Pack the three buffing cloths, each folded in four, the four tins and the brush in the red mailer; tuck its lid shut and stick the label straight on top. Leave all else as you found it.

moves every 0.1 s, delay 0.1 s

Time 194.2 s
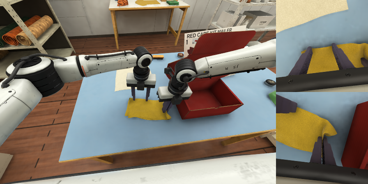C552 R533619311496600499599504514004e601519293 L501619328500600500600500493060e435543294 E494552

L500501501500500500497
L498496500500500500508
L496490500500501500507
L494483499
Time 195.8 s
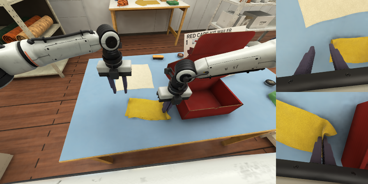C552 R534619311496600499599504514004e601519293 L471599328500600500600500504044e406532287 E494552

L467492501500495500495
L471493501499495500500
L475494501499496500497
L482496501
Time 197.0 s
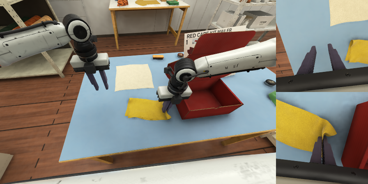C552 R533616311497600500599503514004e601518293 L453594329500600500599500514036e395531281 E494552

R489469500500500498500
R488467500500500498500
R488468500e490481500
R487470500500500499500
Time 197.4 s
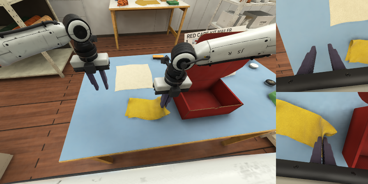C552 R527602311499600500599501514004e597510293 L453594329500600500599500514036e395531281 E494552

R487472500
R487473499
R486473499
R486473499
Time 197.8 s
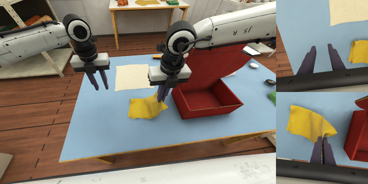C552 R522590310500600500599500514004e592504293 L453594329500600500599500514036e395531281 E494552

R487473500
R489473500e491486498
R492473500e493486496
R495473499e496488495
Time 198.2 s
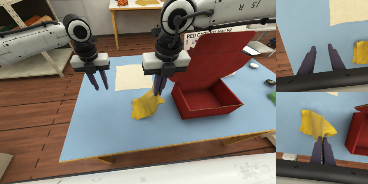C552 R517578310500600500599500514004e589499292 L453595329500600500599500514036e395531281 E494552

R498472499e499490495
R501470500e501489493
R504469500e503489492
R507468501e505490491
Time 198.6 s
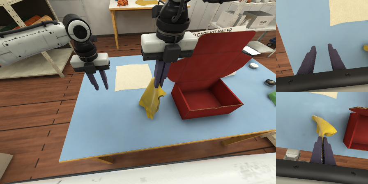C552 R517565310500600500599500514004e589494289 L453594329500600500599500514036e395531281 E494552

R509468501e505490491
R511469500e506491491
R512470500e506492491
R513475501e507494491
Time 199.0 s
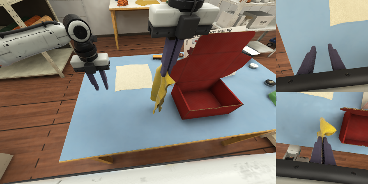C552 R522551310500600500599500514004e592490285 L453595329500600500599500514036e395531281 E494552

R513479501
R515484501
R517488501
R520491502
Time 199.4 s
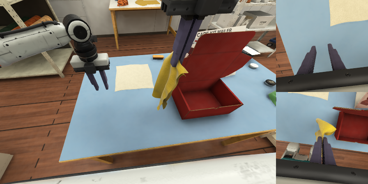C552 R528544311500600500599500514004e596490282 L453595329500600500599500514036e395531281 E494552

R523492502
R527492503
R529492503e517504488
R531494504e517505487
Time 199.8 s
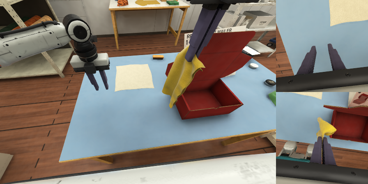C552 R539540312499600500599501514004e604492277 L453595329500600500599500514036e395531281 E494552

R532495504e518508488
R533495504e517509489
R533496504e516509489
R532498504e515509490
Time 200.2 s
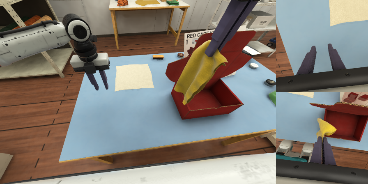C552 R554538314499600500599501514004e612496272 L453594329500600500599500514036e395531281 E494552

R531499504e514509490
R531501504
R533503505
R535505506
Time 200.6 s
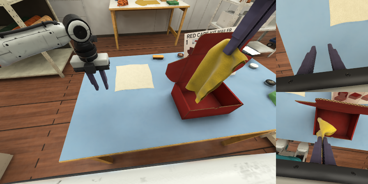C552 R568538316499600500599501514004e618501268 L453595329500600500599500514036e395531281 E494552

R536507506
R536508507
R536509507
R535509507e509509489
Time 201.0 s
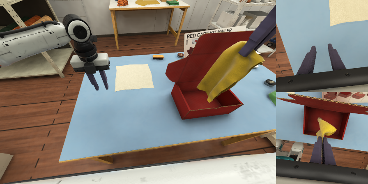C552 R584542319499600500599501514004e623507264 L453595329500600500599500514036e395531281 E494552

R532508506
R528507505
R523507505
R516505504
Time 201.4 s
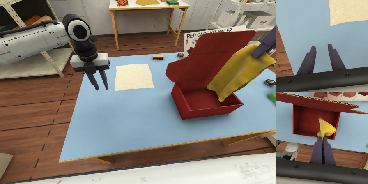C552 R596545321499600500599501514004e626510261 L453594329500600500599500514036e395531281 E494552

R510503502
hold
R502500500
R500500500
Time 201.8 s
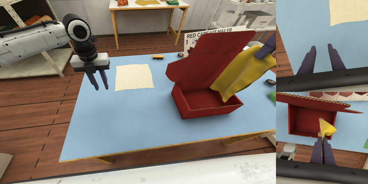C552 R599546322500600500599500514004e627511260 L453594329500600500599500514036e395531281 E494552

hold
hold
hold
hold
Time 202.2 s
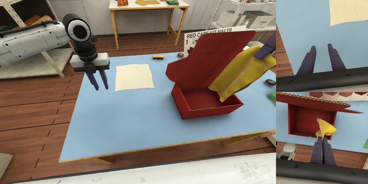C552 R599546322500600500599500514004e627511260 L453594329500600500599500514036e395531281 E494552

hold
hold
hold
hold
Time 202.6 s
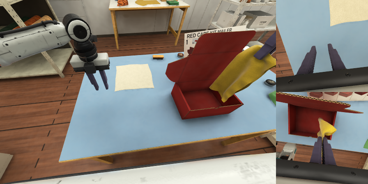C552 R599546322500600500599500514004e627511260 L453594329500600500599500514036e395531281 E494552

hold
hold
hold
hold
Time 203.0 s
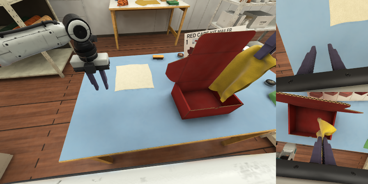C552 R599546322500600500599500514004e627511260 L453594329500600500599500514036e395531281 E494552

hold
hold
R501500500
R503503502
R506507504
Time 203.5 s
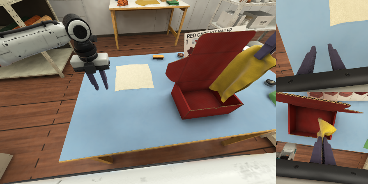C552 R599546322500600500599500514004e627512260 L453594329500600500599500514036e395531281 E494552

R510512505
R513515506
R512516506
R510517505
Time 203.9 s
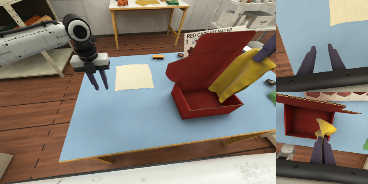C552 R604551324500600500599500514004e628514260 L453594329500600500599500514036e395531281 E494552

R507517504
R505517503
R502516502
R498513500
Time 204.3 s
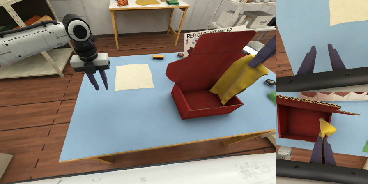C552 R607559326500600500599500514004e629517259 L453594329500600500599500514036e395531281 E494552

R491510499
R485508498
R482507498
R481507498e499497501
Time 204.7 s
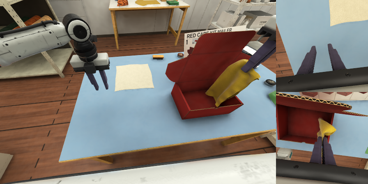C552 R602563325500600500599500513004e629518259 L453594329500600500599500514036e395531281 E494552

R482508497e499496501
R484508497
R485508498
R484508498
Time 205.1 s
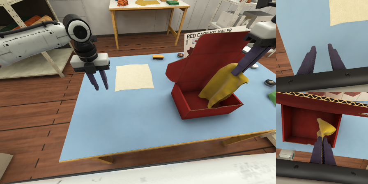C552 R595567324500600500599500513004e629517260 L453595329500600500599500514036e395531281 E494552

R484508498
R485508498
R485509498
R485510498
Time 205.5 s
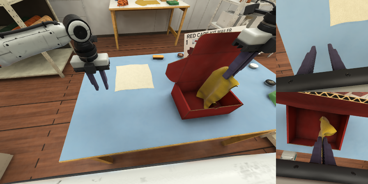C552 R588571323500600500599500513004e628517261 L453595329500600500599500514036e395531281 E494552

R486511498
R486511498
R485513498
R485515498
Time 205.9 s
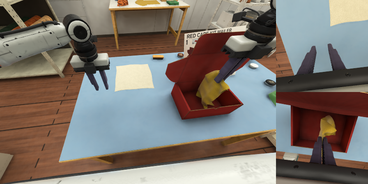C552 R581576322500600500599500513004e627518264 L453595329500600500599500514036e395531281 E494552

R484516498
R484517498
R486517498
R487516498
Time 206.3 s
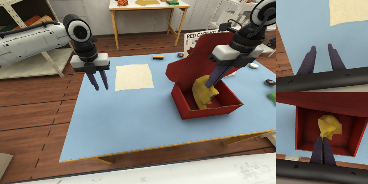C552 R574583321500600500599500513004e625518267 L453595329500600500599500514036e395531281 E494552

R488513498e496499506
R490512498e497497504
R493508499
R496505500
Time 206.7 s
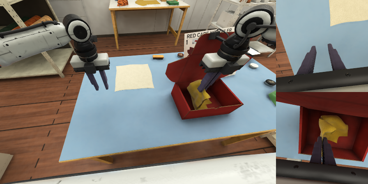C552 R570589320500600500599500514004e624518269 L453595329500600500599500514036e395531281 E494552

R498503500
hold
R500500500
hold
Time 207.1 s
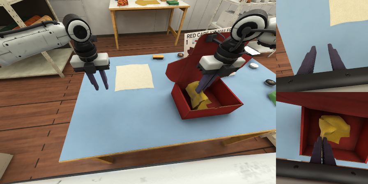C552 R569590320500600500599500514004e624518269 L453594329500600500599500514036e395531281 E494552

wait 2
R502496500
R504491500
R507486501
R510481501
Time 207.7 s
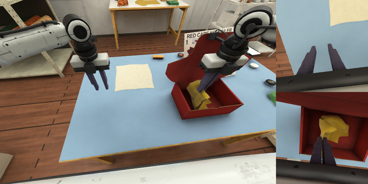C552 R570586321500600500599500513004e624517268 L453594329500600500599500514036e395531281 E494552

R512476501
R514474501
R514474501
R514475501
